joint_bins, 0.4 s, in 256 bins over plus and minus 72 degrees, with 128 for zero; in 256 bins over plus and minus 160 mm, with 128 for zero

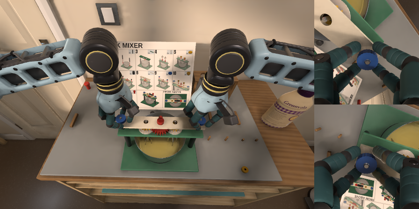R joints 98 47 -87 123 99 -94 -31, 379 -130 1059, 0 0 -100, -30 95 0, 15, tips 19 -15 131, 19 16 131, -19 16 131, -19 -16 131. L joints 92 41 -82 119 96 -98 32, 385 109 1058, 0 1 -100, -69 72 0, 15, tips 18 15 131, 19 -15 131, -19 -16 131, -19 16 131. Torso joints 733. Base. Head 0 50. Camera 131 0 1429, 64 0 -77, 0 -100 0

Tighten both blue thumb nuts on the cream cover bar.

125 127 131 128 127 125 46 35 128 128 128 128 128 128 128 128 128 128 128 128 131 128 125 127 130 130 211 33 128 128 128 128 128 128 128 128 128 128 128 128 127 128 128 128 128 128
